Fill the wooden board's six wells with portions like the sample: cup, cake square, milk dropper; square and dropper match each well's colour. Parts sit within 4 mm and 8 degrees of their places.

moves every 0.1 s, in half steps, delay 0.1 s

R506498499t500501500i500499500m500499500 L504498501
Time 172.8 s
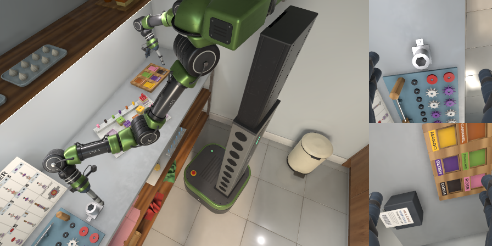C555 R441720542500600500422500563126t500425646i512574647m488574647e497625516 L391727316500600500578500437126t500575645i512426647m488426647e456675363

R500500510501494506500t500509500i500491500m500491500 L500496500497502506500
R487504528503486517500t500512500i500488500m500488500 L498496498494506511500
R477506548505476525500t500511499i500489499m500489499e533574500 L502492500491508517500
R474506560508470532500t500510499i500490499m500490499e538592501 L513490509491506517500
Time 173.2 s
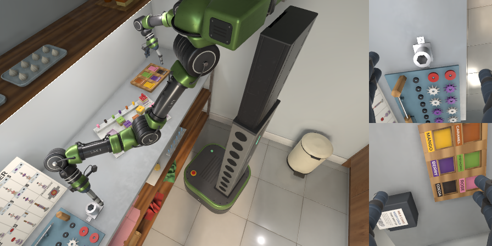C555 R439720544495600501419496559111t500435646i512563647m488563647e497627517 L391727316497600498577501436126t500575645i512426647m488426647e457676364

R477504567512464535500t500511500i500489500m500489500 L521486516493504517500
R484498574515458538500t500512500i500488500m500488500 L530482522493502517500
R491494578519450538500t500512500i500488500m500488500 L540480526492502519500
R511488581525442537500t500512500i500488500m500488500 L551478532492502519500
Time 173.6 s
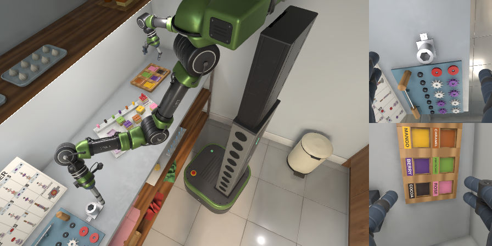C555 R434721556475597504411475539084t500448645i512550647m488550647e504642517 L394724318486599493575506434126t500575645i512426647m488426647e465681368

R538484579530434534500t500505500i500496500m500496500 L564474539492502521500
R573486567534430527500t500516498i500488499m500488499 L575472545490502520500
R606490553533428517500t500504500i500497500m500497500 L585470547490502519500
R632496535534430504500t500516498i500487499m500487499 L585472547493504517500
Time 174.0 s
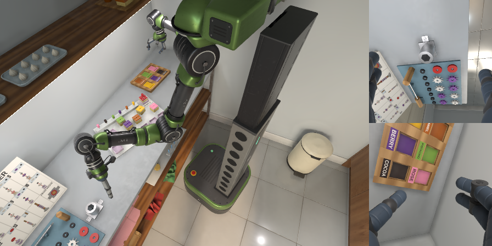C555 R441719569455589506410455498059t500462645i512539646m488539646e518661516 L404720325474596488573511433126t500575645i512426647m488426647e479689375

R643504519530436493500t500495501i500502501m500502501 L582476542493504513500
R646510501525444486500 L576480539496504511500
R646514491522450482500i500506500m500506500 L572484536496504509500
R645518485517456477500 L567486533497504507500
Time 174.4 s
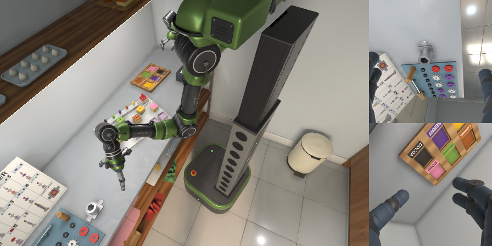C555 R465720572456590504417462459060t500461646i512538647m488538647e537678508 L417716332466593485570515430126t500575645i512426647m488426647e496693383

R645518479513460472500 L565488533497504506500
R643518474510462469500 L563488530497504504500
R644518470508464469500 L562488528497504504500
R642514468506468469500 L560488526
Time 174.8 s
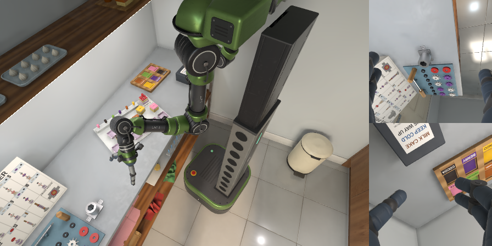C555 R490723569470595502426478437064t500459646i512540646m488540646e551687499 L428714338462591484568516428126t500575645i512426647m488426647e509694388

R639512465504470468500 L558488525498502502500
R629506466502474468500 L554488525500502502500
R612504466500476469500 L547490521500502502500
R593500471499482475500 L538492515
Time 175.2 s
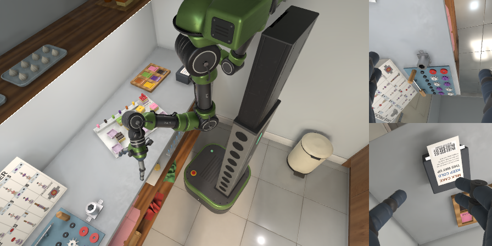C555 R513725563488599501435493424064t500459646i512540646m488540646e563692489 L438712342461591484567516427126t500575645i512426647m488426647e520693393

R572500475500486480500 L528494512
R550498483501490486500 L521494508500502500500
hold
hold
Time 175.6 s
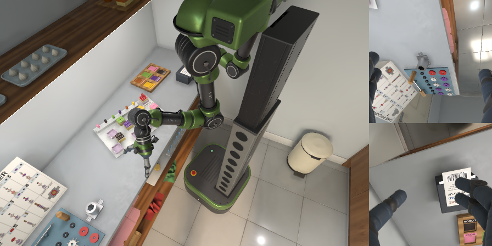C555 R525726559499600500441500419064t500459646i512540646m488540646e569694483 L442711344460590484566516427126t500575645i512426647m488426647e526692395

hold
hold
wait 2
R503498496 L503500496
hold
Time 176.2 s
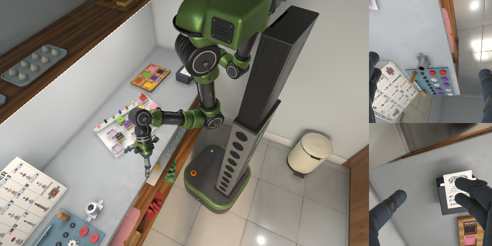C555 R526726559500600500442500419064t500459646i512540646m488540646e570694482 L442711344460590484566516426126t500575645i512426647m488426647e526692395

L503500496
hold
hold
B500500502
B499499507
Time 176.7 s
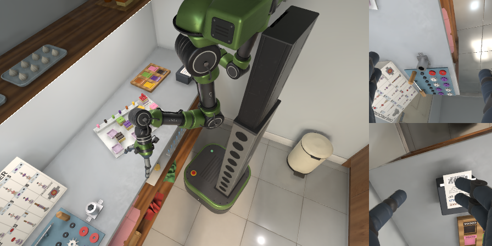C555 R526725559500600500442500419064t500459646i512540646m488540646e570694482 L442711344460590484566516426126t500575645i512426647m488426647e526692395

B498498514
B497496522
B497495530
B496494538
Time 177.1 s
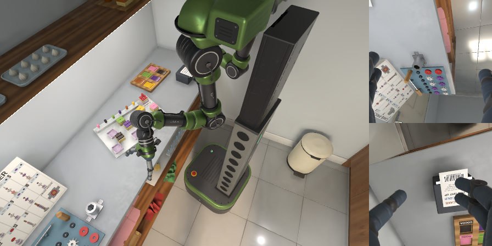C555 R521725558500600500445500417064t500459646i512540646m488540646e569694483 L446711340461590483568516429126t500575645i512426647m488426647e528692394

B495493544
B494492551
B494491557
B493490563
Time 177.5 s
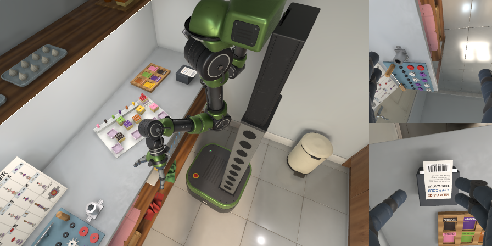C555 R508725553500600500455500411064t500459646i512540646m488540646e564694485 L460711328463590478577516438126t500575645i512426647m488426647e535692392

B492489568
B492489573
B492488577
B491487581
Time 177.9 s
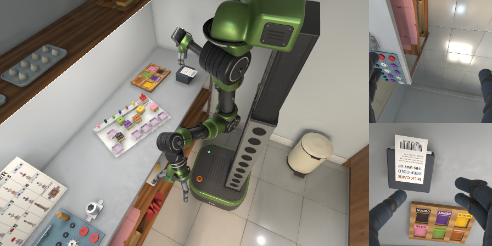C555 R488725542500600500474500404064t500459646i512540646m488540646e556694486 L485711312468590472587516454126t500575645i512426647m488426647e545692389

B491486584
B491486586
B491486587
B490486587
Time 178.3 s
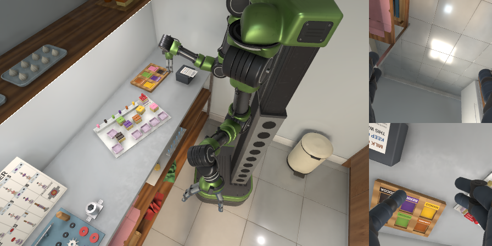C555 R467725524500600500497500400064t500459646i512540646m488540646e546694486 L518711300476591465596516476126t500575645i512426647m488426647e559692389

B490486587
B491486587
B491487586
B491487583
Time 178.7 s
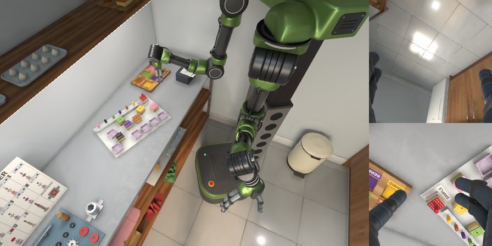C555 R450725500500600500523500403064t500459646i512540646m488540646e536694483 L556711296486590460599516501126t500575645i512426647m488426647e573692393

B491487580
B492487577
B492489573
B493490568
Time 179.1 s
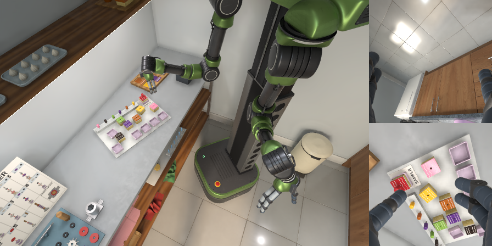C555 R440725475500600500545500411064t500459646i512540646m488540646e528694479 L591711301495590458596516524126t500575645i512426647m488426647e584692399

B493490562
L502500500 B494491557
B494492551
B495493544
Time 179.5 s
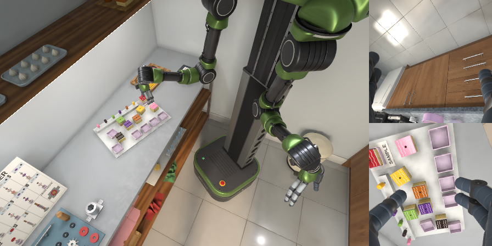C555 R436725454500600500560500420064t500459646i512540646m488540646e522694473 L617711311503590458590516541126t500575645i512426647m488426647e592692406

B496494536
B497496529
B497497522
B498498514
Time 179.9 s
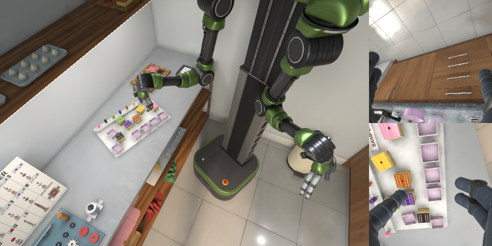C555 R436725441500600500569500428064t500459646i512540646m488540646e519694470 L631711319508590458585516551126t500575645i512426647m488426647e596692411

hold
hold
hold
hold
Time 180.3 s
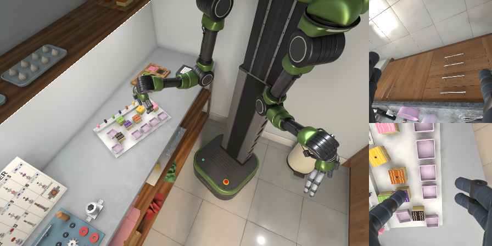C555 R436725438500600500571500429064t500459646i512540646m488540646e519694469 L634711321509590458583516553126t500575645i512426647m488426647e597692412

hold
R502498502
hold
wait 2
R502502500 L502504500
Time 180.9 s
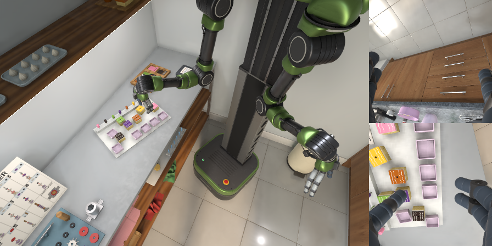C555 R436725438500600500571500429064t500459646i512540646m488540646e519694469 L634711321509590458583516553126t500575645i512426647m488426647e597692412

R502514502e500516500 L502516502e500516500
R502534502e500534500 L502534502e500534500
R502552502e500550500 L502550502e500550502
R502560500e502554500 L502558502e500554502
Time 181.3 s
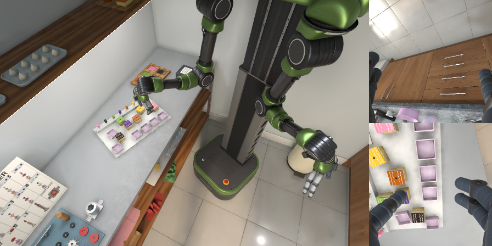C555 R436729438500600500571500429064t500459646i512540646m488540646e519696469 L634715321509591458583516553126t500575645i512426647m488426647e597694412

R502560500e502554500 L502560500e499554504
R502552500e500554500 L502554502e500554500
R502536502e498548500 L502536502e501548496
hold
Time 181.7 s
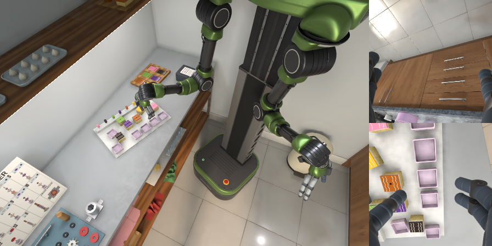C555 R436739438500600500571500429064t500459646i512540646m488540646e519705469 L634725321509591458583516553126t500575645i512426647m488426647e597703412

L502504500
hold
hold
hold
R483500493
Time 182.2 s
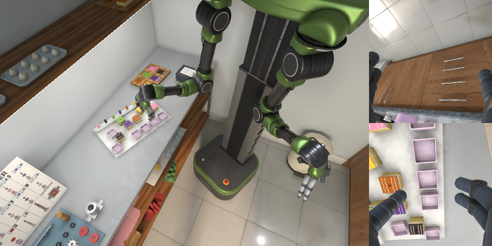C555 R436740438500600500571500429064t500459646i512540646m488540646e519709469 L634726321509590458583516553126t500575645i512426647m488426647e597707412

R468508484
R463540481500502500500
R472578485
R485596493500504500500
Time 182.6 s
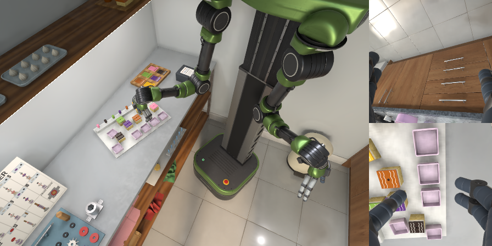C555 R431744435500600500570500429064t500459646i512540646m488540646e515708467 L634726321509590458583516553126t500575645i512426647m488426647e597707412

R494592497
R500574500
R502554500
R502532502
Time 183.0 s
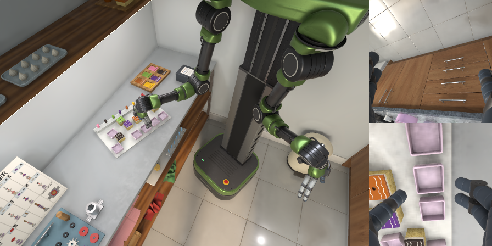C555 R430759435500600500569500428064t500459646i512540646m488540646e515708467 L634726321509590458583516553126t500575645i512426647m488426647e597707412

hold
hold
hold
hold
R500512502
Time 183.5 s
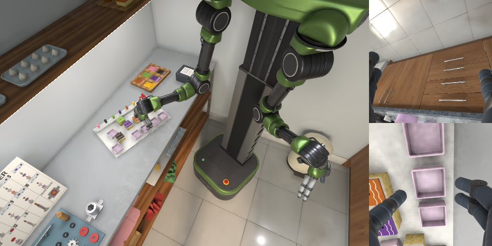C555 R430762435500600500569500428064t500459646i512540646m488540646e515708467 L634726321509590458583516553126t500575645i512426647m488426647e597707412

R498524502
R498536502
R500538502t500504500i500496500m500496500
R502532500t500505500i500495500m500495500
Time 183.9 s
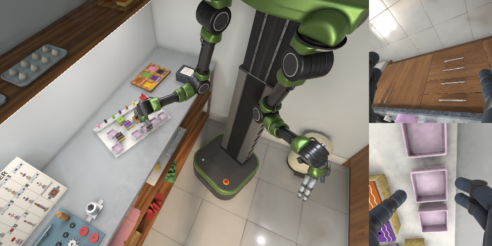C555 R429766435500600500569500428064t500459646i512540646m488540646e515708467 L634726321509590458583516553126t500575645i512426647m488426647e597707412

R502524500t500505500i500495500m500495500
R502514500t500505500i500495500m500495500
Rt500505500i500495500m500495500
Rt500501499i500499500m500499500
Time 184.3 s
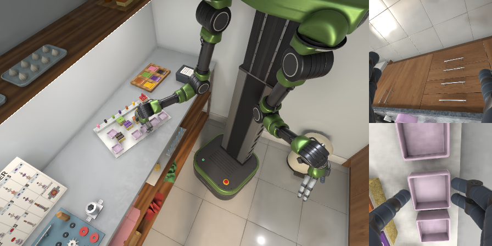C555 R429770435500600500569500428052t500465646i512534646m488534646e515708467 L634726321509590458583516553126t500575645i512426647m488426647e597707412

Rt500504499i500498500m500498500
Rt500505499i500497500m500497500
R502496502i500496500m500496500
R501478504
R500454508500502500500t500505499
R499426526500504500500
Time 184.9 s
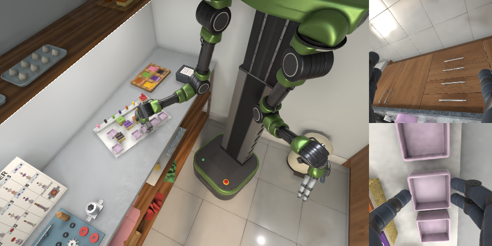C555 R429770435500600500569500428051t500466645i512534647m488534647e515708467 L634726321509590458583516553126t500575645i512426647m488426647e597707412

R498412551500508500500i500496499m500496499
R499414581500514500500
R498426607500520500500
R497446624500528500500
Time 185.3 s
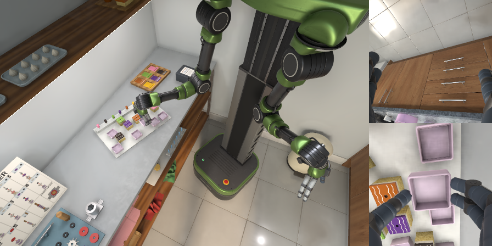C555 R429756442500600500566500425050t500466645i512534647m488534647e516708469 L634726321509590458583516553126t500575645i512426647m488426647e597707412

R497460632500534500500
R497474636500538500500
R496482638502538500500
R496490638502538500500
